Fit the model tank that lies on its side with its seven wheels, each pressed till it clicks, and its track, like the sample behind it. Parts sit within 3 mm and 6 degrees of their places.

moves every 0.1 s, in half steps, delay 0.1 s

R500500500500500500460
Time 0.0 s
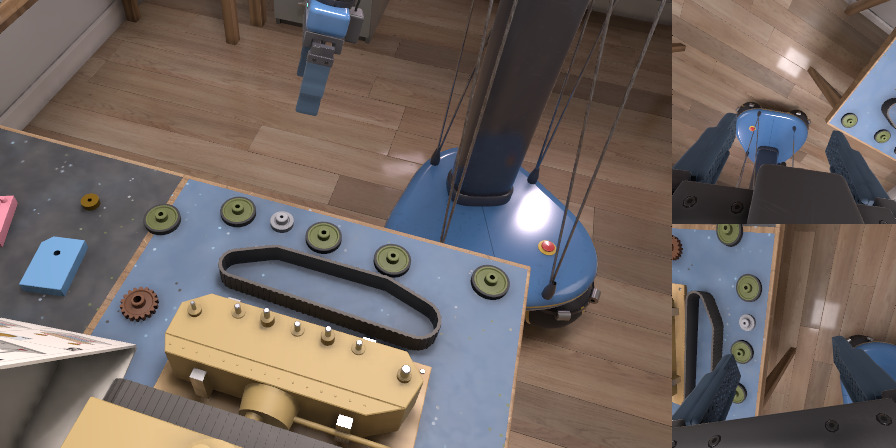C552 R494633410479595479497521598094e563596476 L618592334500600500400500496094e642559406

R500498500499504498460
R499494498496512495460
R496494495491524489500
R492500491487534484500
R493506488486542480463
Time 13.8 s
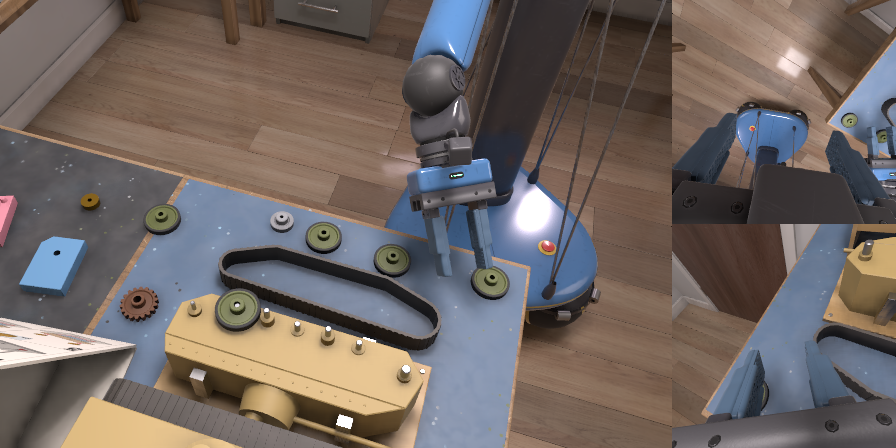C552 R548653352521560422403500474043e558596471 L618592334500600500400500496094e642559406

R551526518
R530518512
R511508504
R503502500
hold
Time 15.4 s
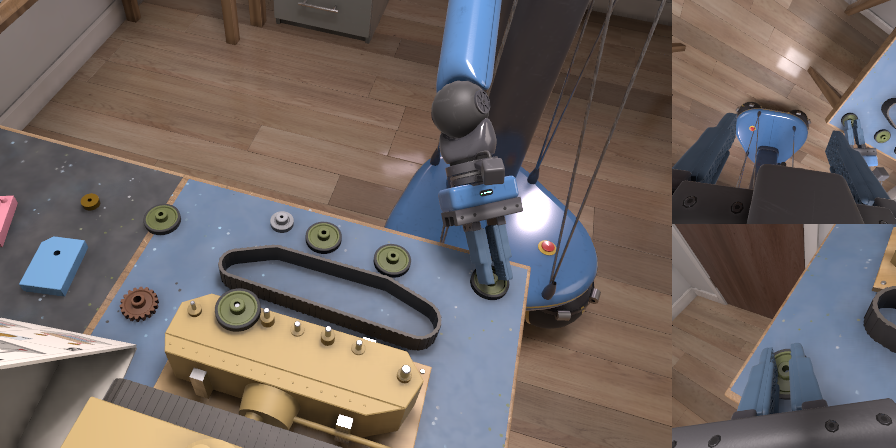C552 R560665356523559423404500471016e559596473 L618592334500600500400500496094e642559406

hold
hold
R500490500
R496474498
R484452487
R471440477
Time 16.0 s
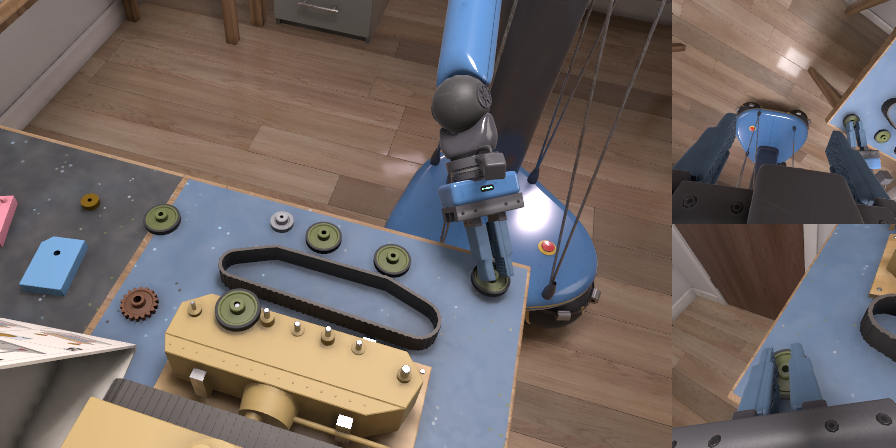C552 R559661356524560423404500471016e559596474 L618592334500600500400500496094e642559406

R454442460500502500500
R440452448500504500500
R431460443500506500500
R429462444500506500500
R430456449500506500500
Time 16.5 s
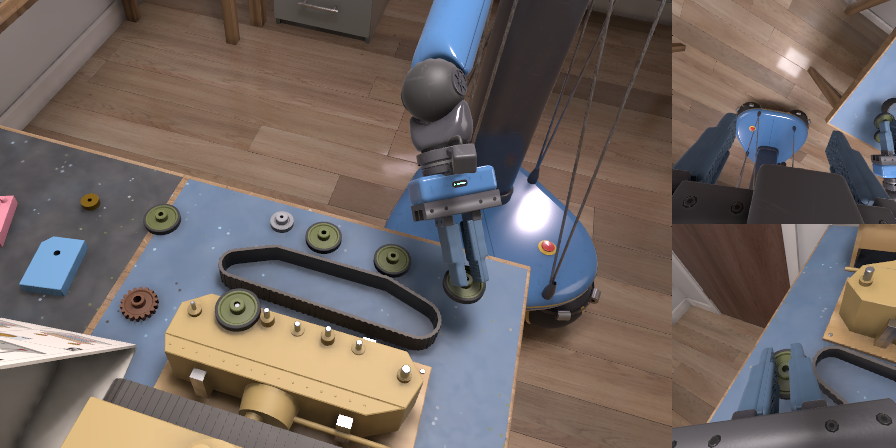C552 R546648345522559423404500473016e556596465 L618592334500600500400500496094e642559406

R429450454
R430448459498504501500
R430452459498506501500
R429472454500506500500
R430492449500504500500
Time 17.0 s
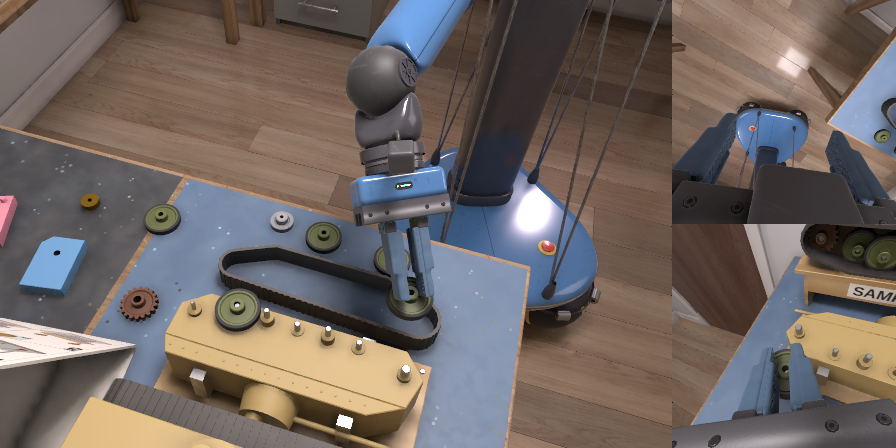C552 R524635330517559421402500478016e549593450 L618592334500600500400500496094e642559406

R444504456
R461508467501502502500
R479506484
R492502496
hold
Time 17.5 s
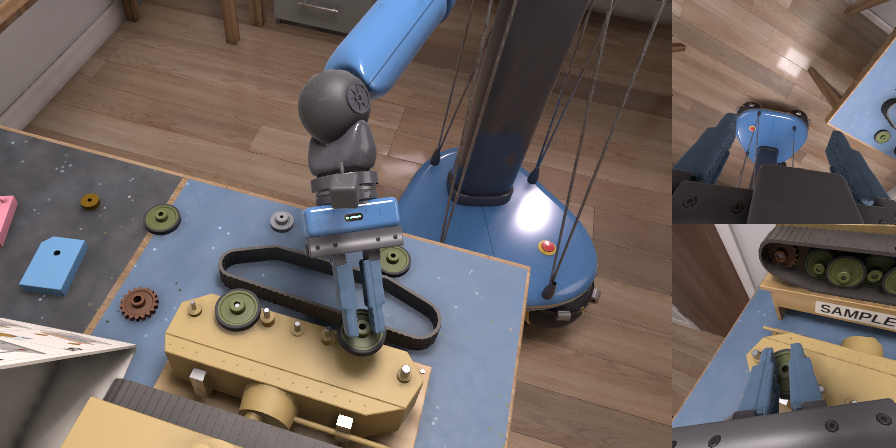C552 R512636321516560421402500480016e540588438 L618592334500600500400500496094e642559406

hold
hold
hold
R502518499
R501532502
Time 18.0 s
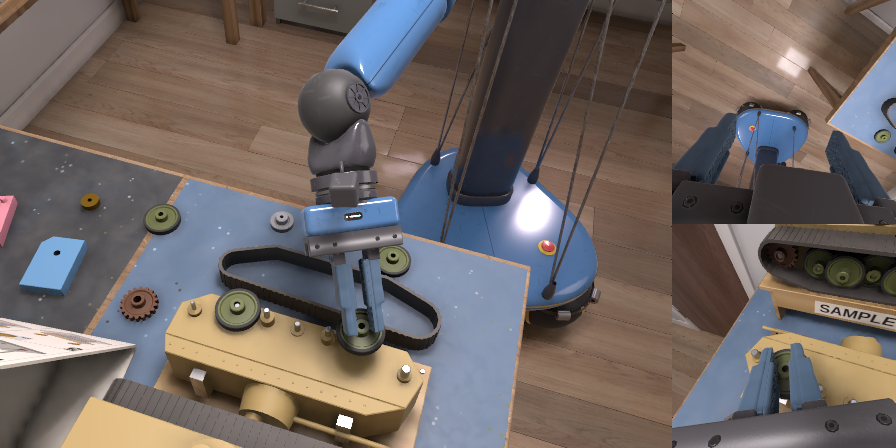C552 R512636321516559421402499480016e540588437 L618592334500600500400500496094e642559406

R501526502
R501516502
R500514500
R501516502
R500518500
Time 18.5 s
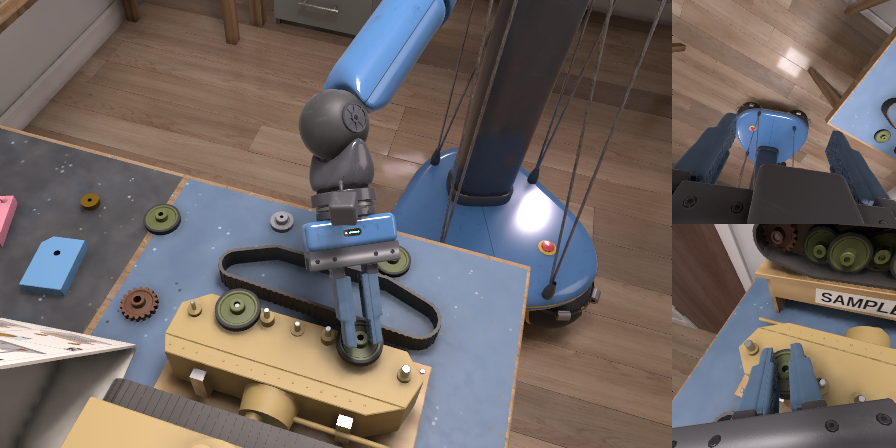C552 R513642321516559421402499480016e540587436 L618592334500600500400500496094e642559406

R500520500
R501522502
R501532502
R501538502
R501544502
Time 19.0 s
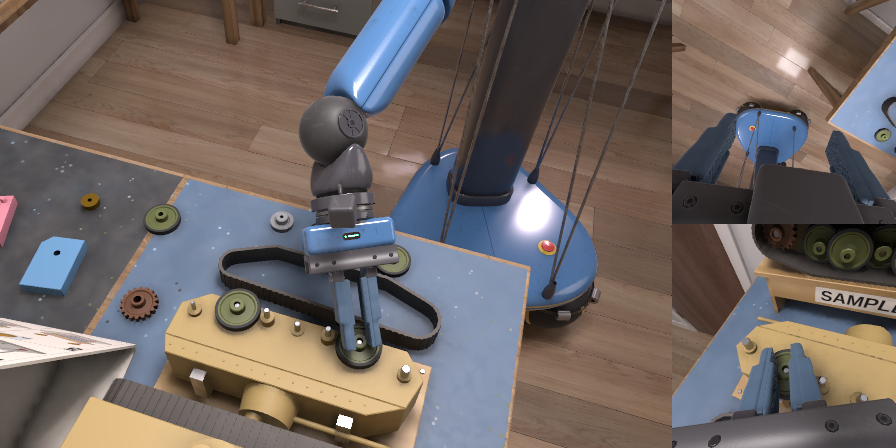C552 R512644321516557419402499480016e539586435 L619592335500600500400500496094e642559406

hold
hold
R501528502
R501516502
R503506500
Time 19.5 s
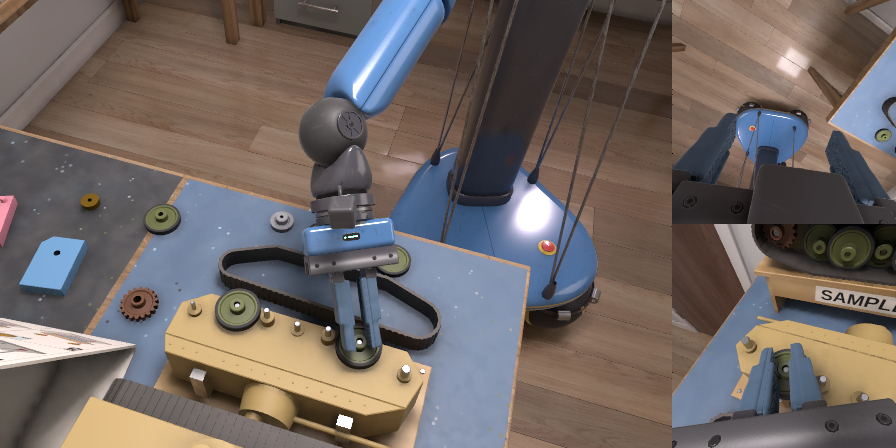C552 R512645321516557420402499480016e539586435 L619592335500600500400500496094e643559406

R501500502
R501498502
hold
hold
hold
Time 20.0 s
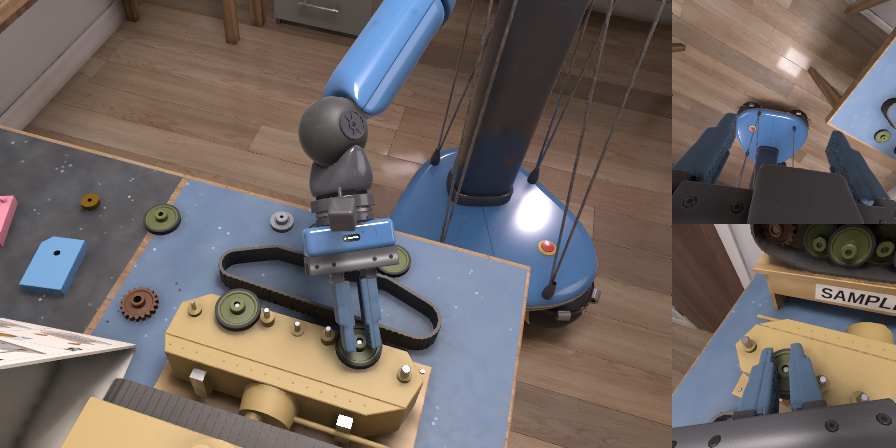C552 R512645321516559421402499480016e539587435 L618592334500600500400500496094e642559406

R501498502500500500511
hold
R501500502
hold
R500500500
hold
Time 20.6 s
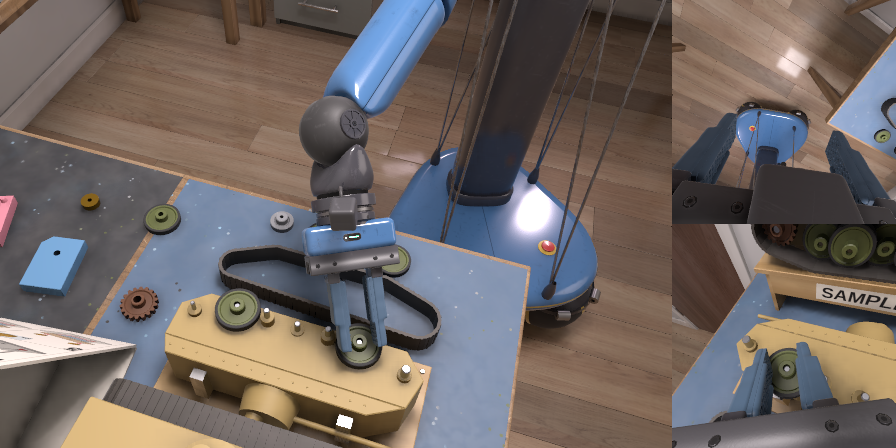C552 R513645322516559421402499480027e539587436 L618592334500600500400500496094e642559406

hold
hold
hold
R500486503500502500500
R498472507500504500500
R498466520500506500500
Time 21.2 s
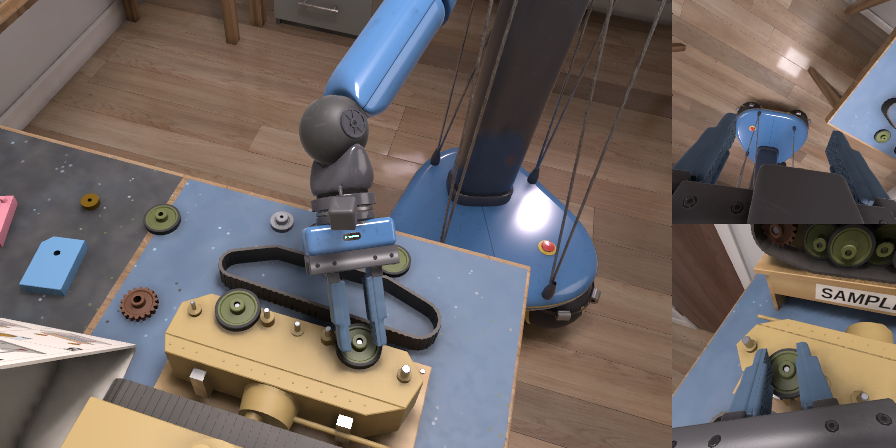C552 R512644322515559421402499480027e540587436 L618592334500600500400500496094e642559406

R495472538500506500516
R491492562500508500500
R487516583500510500500
R484530595499510498500
R482532599499510498500
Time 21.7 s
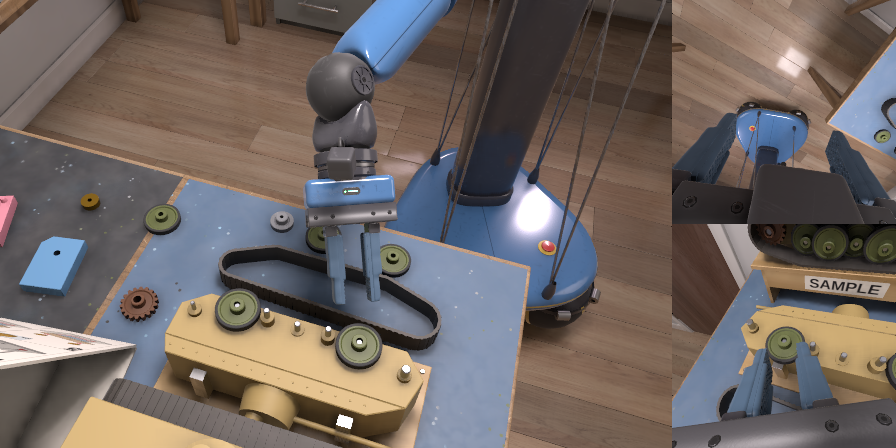C552 R511639332511560420401499486027e545593450 L618592334500600500400500496094e642559406

R481532598500512500500
R480532596500512500500
R480540593500512500500
R481548585500510500500
R482550566501508502500
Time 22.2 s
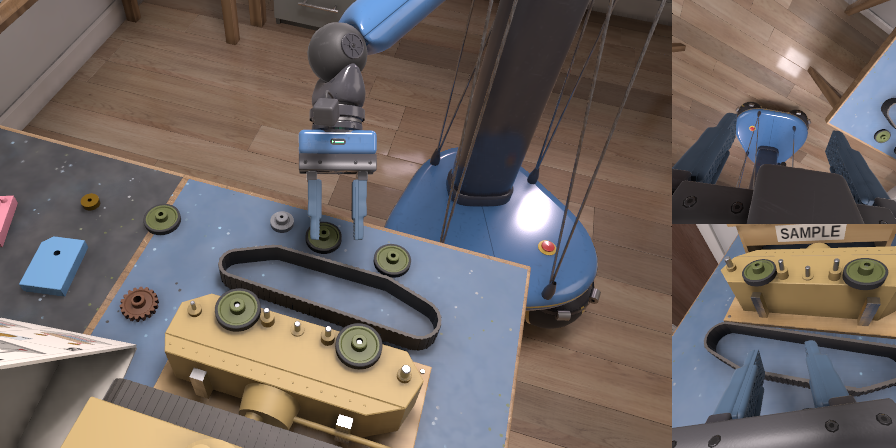C552 R505650362501559419400500498043e555596468 L618592334500600500400500496094e642559406

R484548547503506500500
R490532526502504499500
R498516510
R500506503
hold
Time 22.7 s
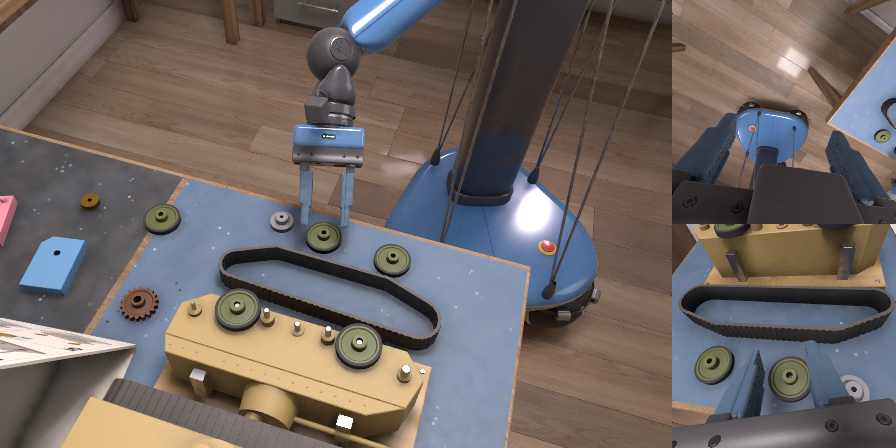C552 R502660373498560420400500503043e558596471 L618592334500600500400500496094e642559406

hold
R500508500500500500487
R498516501
R497520500
R499520498
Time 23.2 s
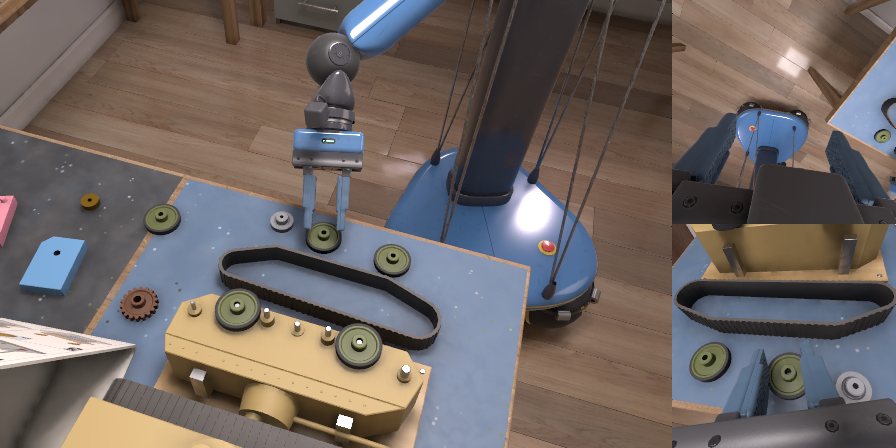C552 R502662374498560420400500503030e558596471 L618592334500600500400500496094e642559406

R500514500
R501508502500500500470
R501504502
R500502500
hold
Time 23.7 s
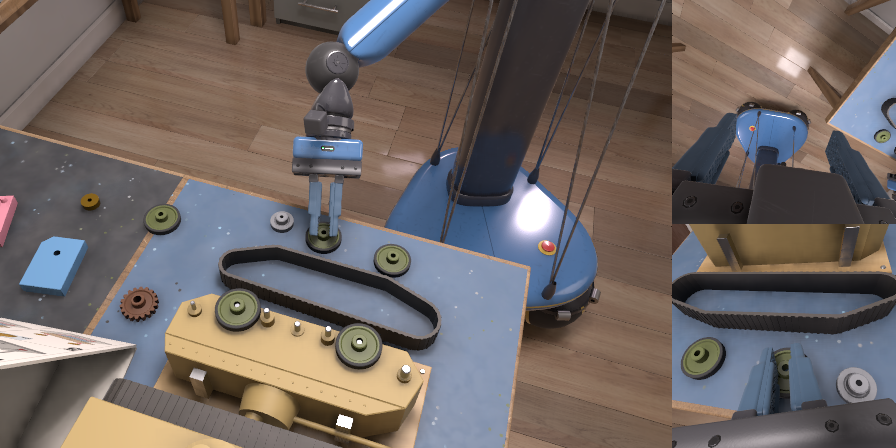C552 R501665374498560420400500503016e556596470 L618592334500600500400500496094e642559406

hold
hold
R500488500
R499472496
R501450482
R504434466
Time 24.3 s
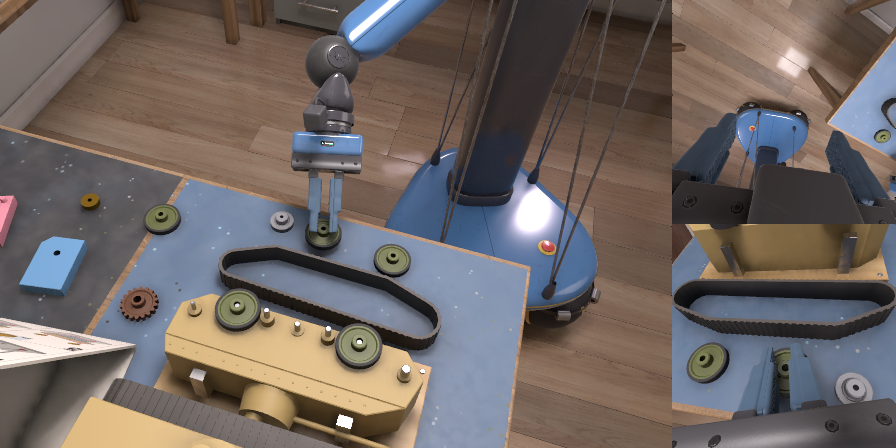C552 R501662373498560420400500503016e557596470 L618592334500600500400500496094e642559406

R504432445
R502440426498502501500
R497442420
R493444421
R489448419
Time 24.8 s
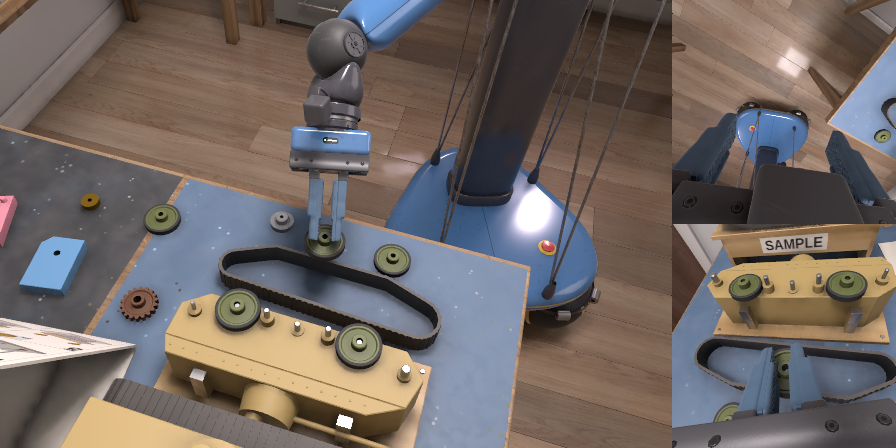C552 R501644355496559420400500504016e553596465 L618592334500600500400500496094e642559406

R482456417500502500500
R478470415
R477484418
R481496433
R487502452
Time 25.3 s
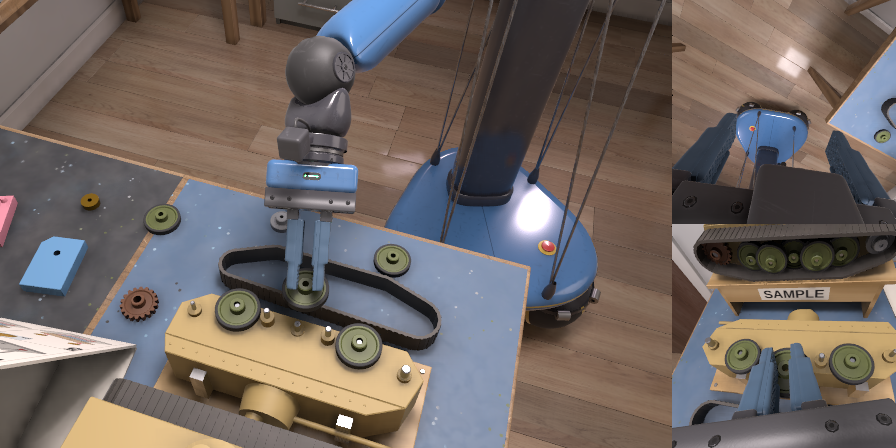C552 R496635332496559420400500505016e543592447 L618592334500600500400500496094e642559406

R493504475500502500500
R498502494
hold
hold
R500498500
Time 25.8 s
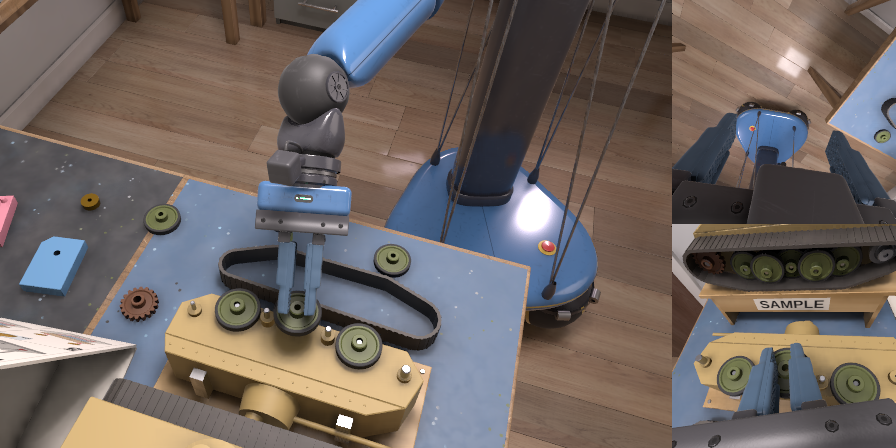C552 R495636327495560420400500506016e539589441 L618592334500600500400500496094e642559406

hold
R500502500
R500516500
R500530503
R500526503
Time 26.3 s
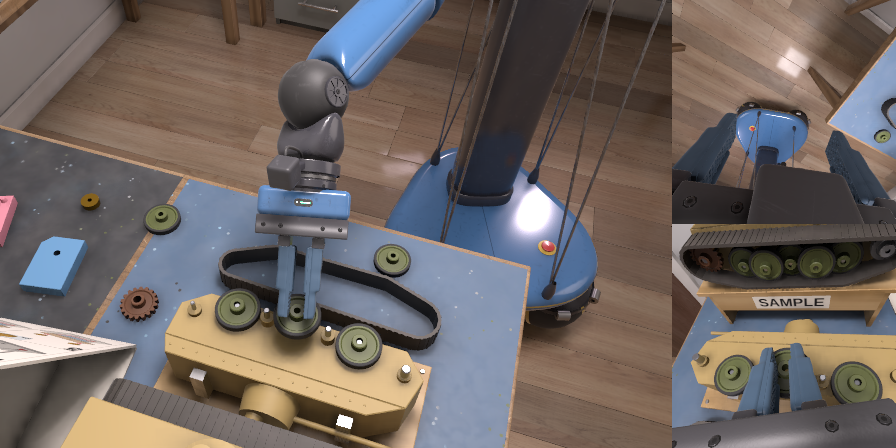C552 R495639327495560420400500506016e539589441 L618592334500600500400500496094e642559406

R498518501
R500514500
R501514502
R501516502
R500520500
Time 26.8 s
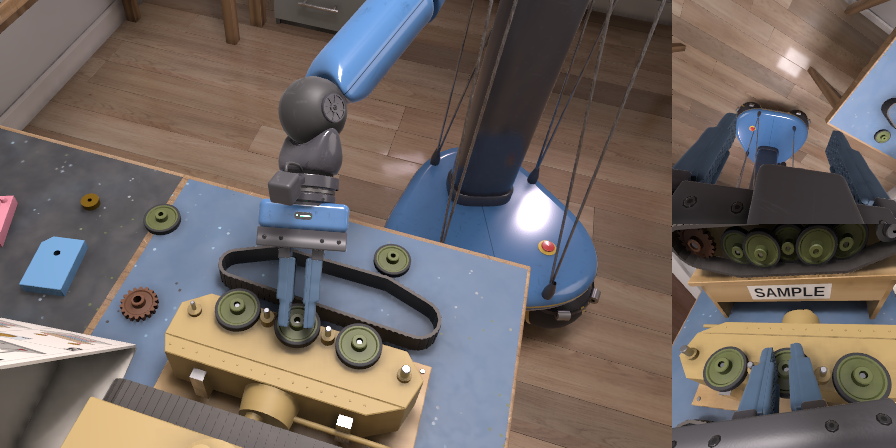C552 R495644327495559420400500506016e539588440 L618592334500600500400500496094e642559406

R501522502
R501530502
R501538502
R501542502
R501542502
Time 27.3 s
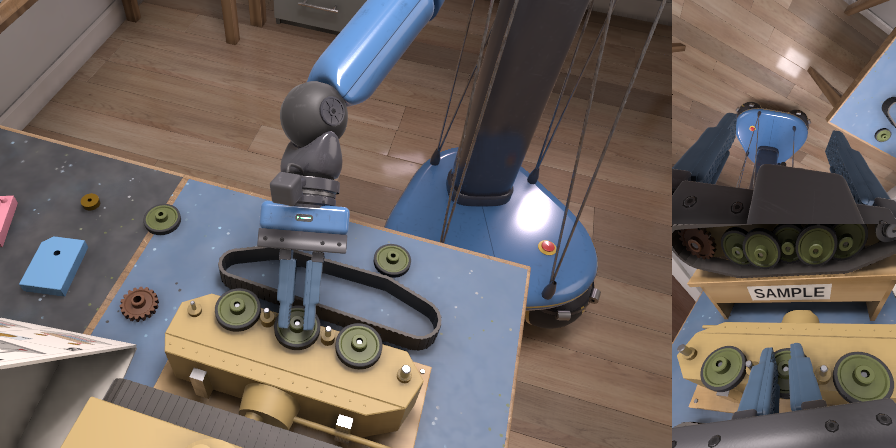C552 R495645327495557418400499506016e538587438 L619592335500600500400500496094e642559406

hold
hold
R501528502
R501516502
R501508502
R501500502
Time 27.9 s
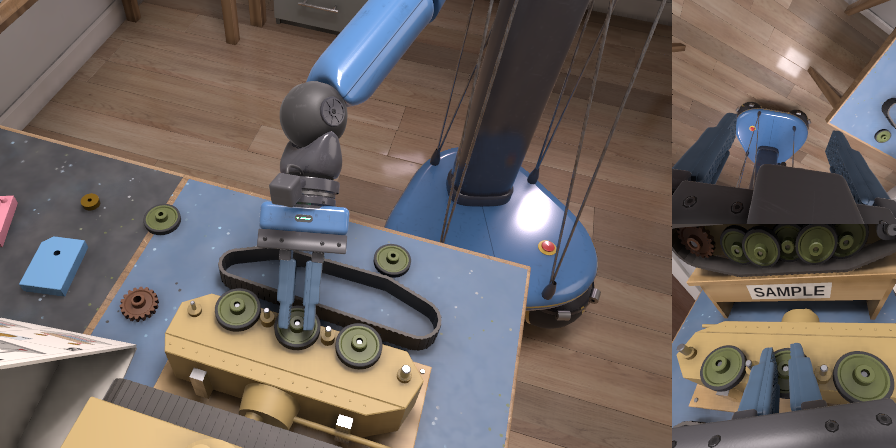C552 R495645327495558419400500506016e538588439 L619592335500600500400500496094e643559406

R501498502
hold
hold
hold
R501498502502500499512
R501500502
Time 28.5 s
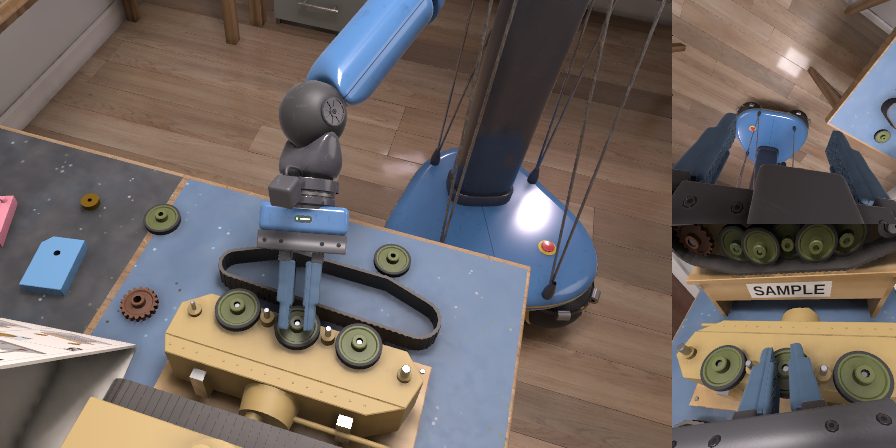C552 R494645327495559420400500506016e538588439 L618592334500600500400500496094e642559406

hold
hold
hold
hold
hold
hold
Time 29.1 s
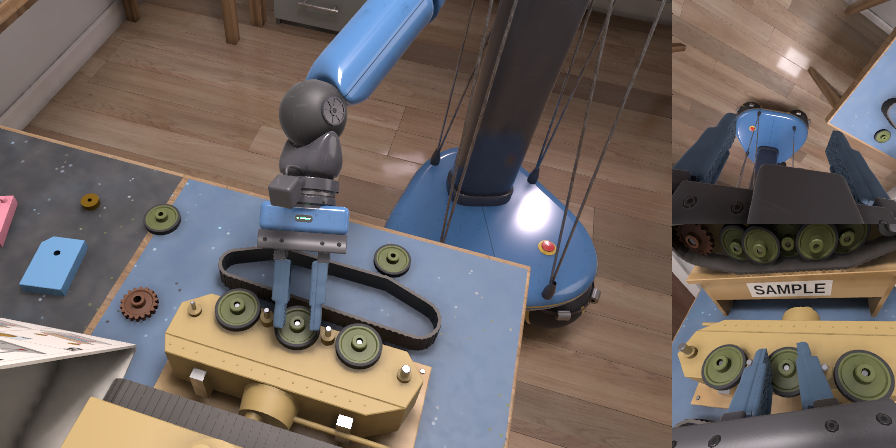C552 R495645327495560420400500506028e538588439 L618592334500600500400500496094e642559406

R501486502
R503474503
R512468511
R525472521500500500516
R543490537
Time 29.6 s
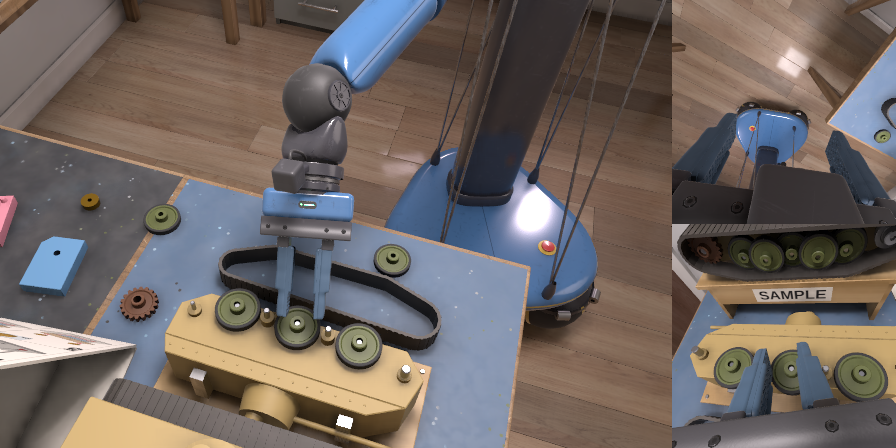C552 R496639329495560420400500506028e540589442 L618592334500600500400500496094e642559406

R557512554
R558530566
R557538570
R554544572498502501500
R551546572
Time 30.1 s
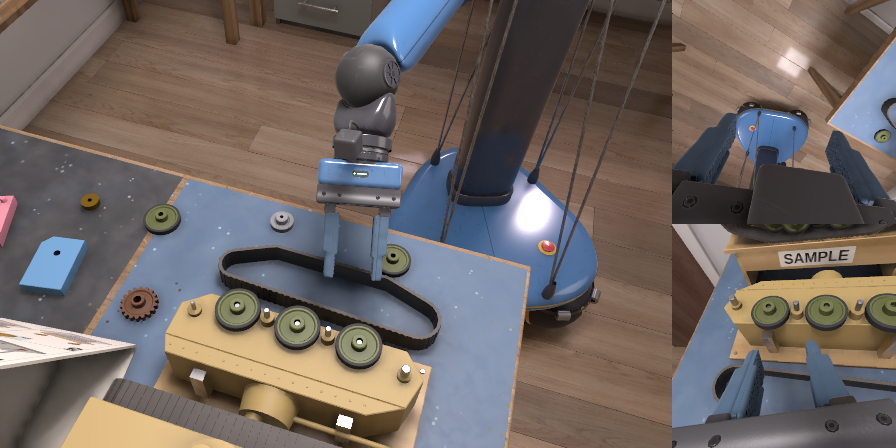C552 R511645345495560420400500506044e551595459 L618592334500600500400500496094e642559406

R551546569
R550546565
R541542554
R530534540
R518522522
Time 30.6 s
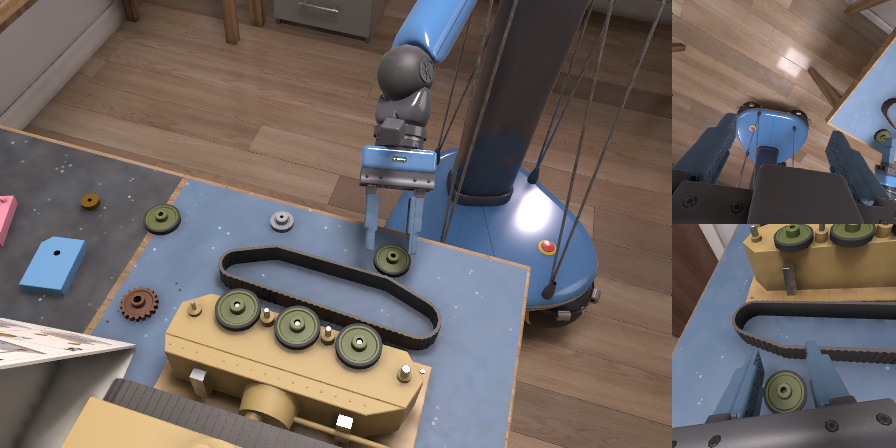C552 R524658362494559420400500507044e561596476 L618592334500600500400500496094e642559406

R506510508
R501504502
R500502500502502499500
hold
hold
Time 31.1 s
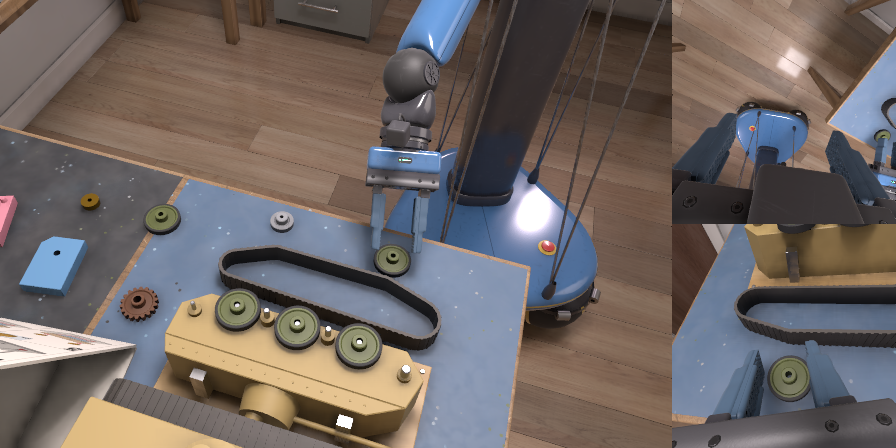C552 R526660364494560420400500508044e562596478 L618592334500600500400500496094e642559406

R500506503500500500487
R500516503
R500520500
R500520500
R500516500
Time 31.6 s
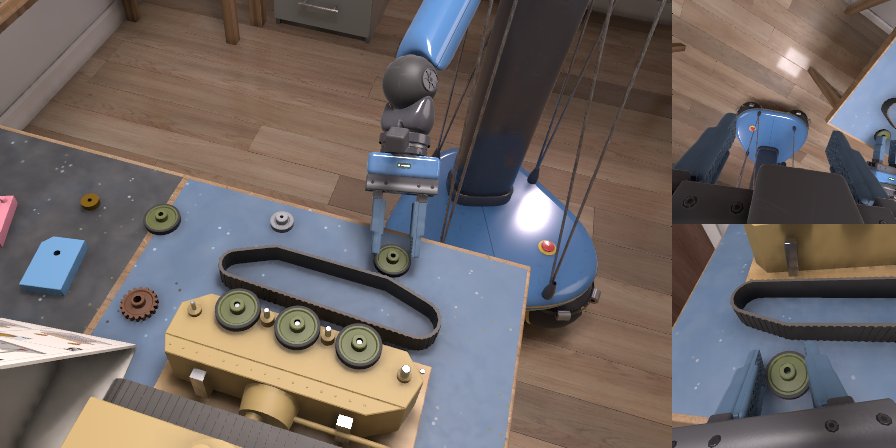C552 R526663364494560420400500508034e561596478 L618592334500600500400500496094e642559406

R500508500500500500470
hold
R500502500
hold
hold
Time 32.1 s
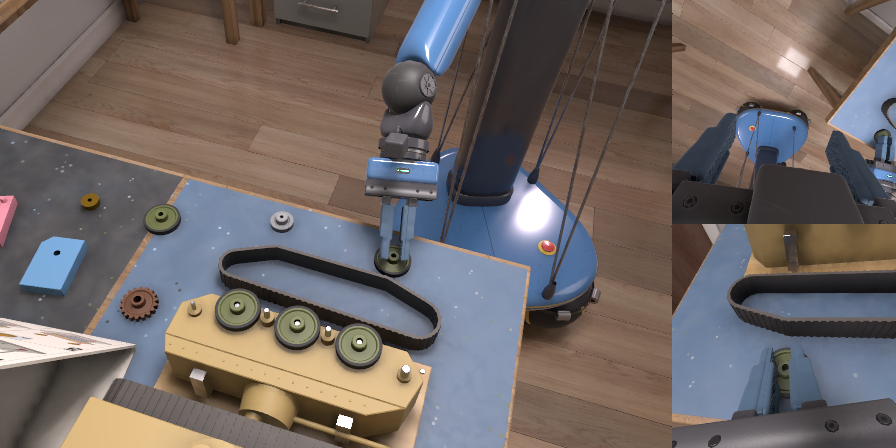C552 R526665364494560420400500508016e561596476 L618592334500600500400500496094e642559406

hold
R500488500
R499472498
R493448488
R485430479
R473428460
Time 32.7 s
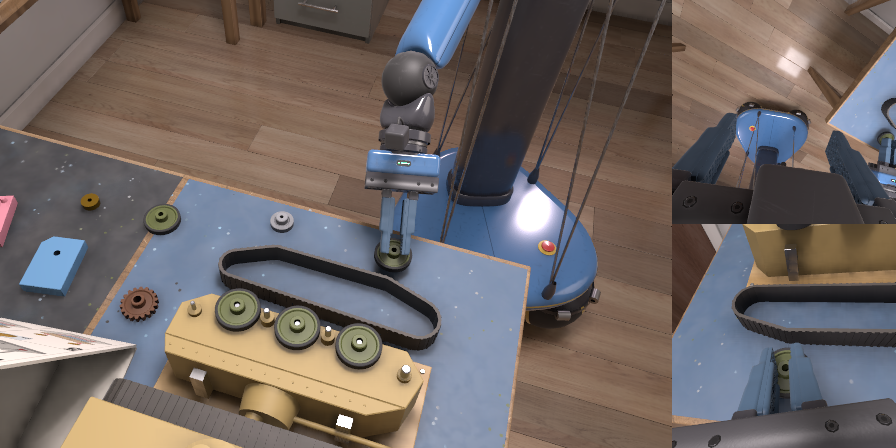C552 R525661364494560420400500508016e561596478 L618592334500600500400500496094e642559406

R462434443
R457444434500498500500
R455448428
R455450428
R458454429
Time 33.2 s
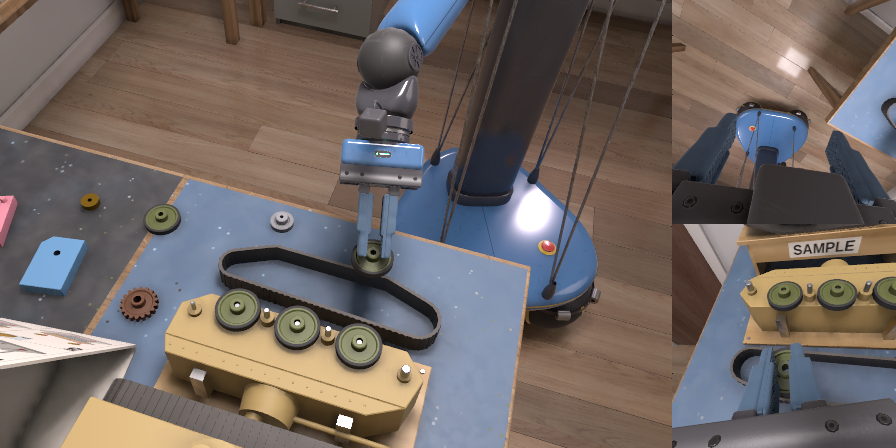C552 R515642348495560420400500507016e555596465 L618592334500600500400500496094e642559406

R460468425
R464484424
R473498435
R482506453
R491506476
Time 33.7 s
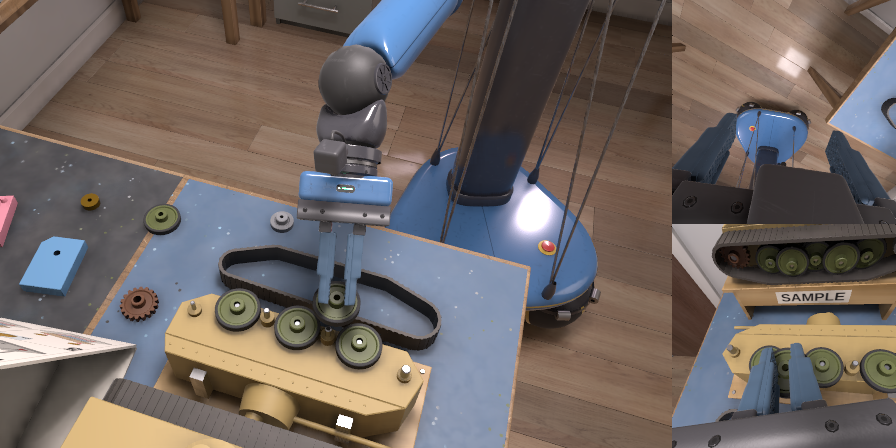C552 R505635328495560420400500507016e545591445 L618592334500600500400500496094e642559406

R498502494
hold
R500498503
hold
hold
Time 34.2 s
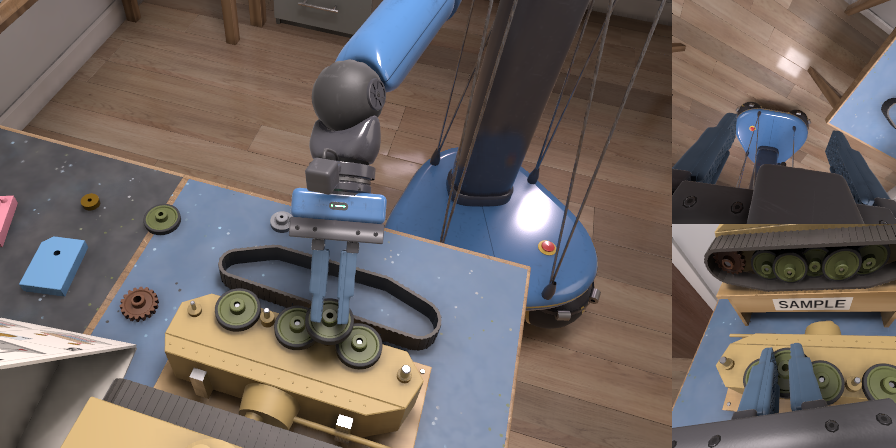C552 R503636324494560420400500507016e543590442 L618592334500600500400500496094e642559406

R499508498
R500514500
R498514501
R500514503
R501514502
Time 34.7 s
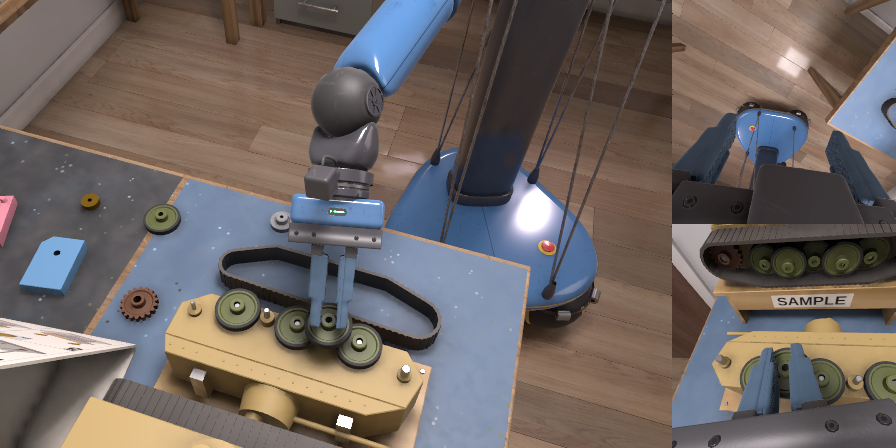C552 R503638324494560420400500507016e543590441 L618592334500600500400500496094e642559406

R501514502
R500520500
R498522501
R498520501
R500530503
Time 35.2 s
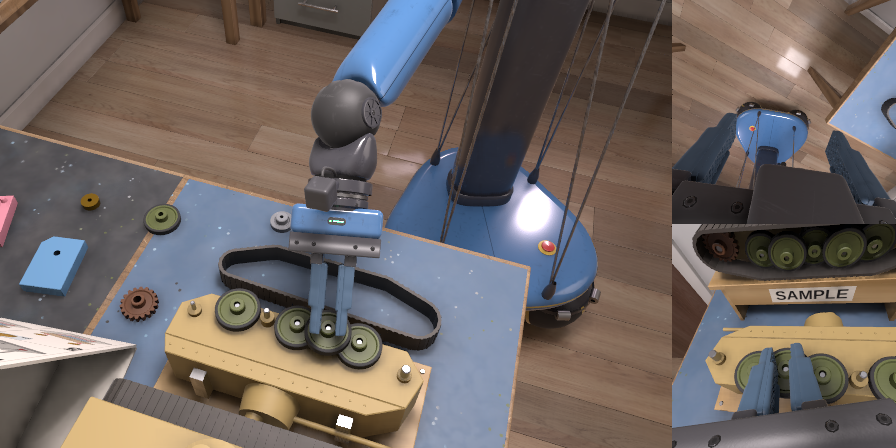C552 R503642324494559420400500507016e542589440 L618592334500600500400500496094e642559406

R500536503
R500542503
hold
hold
R500548503
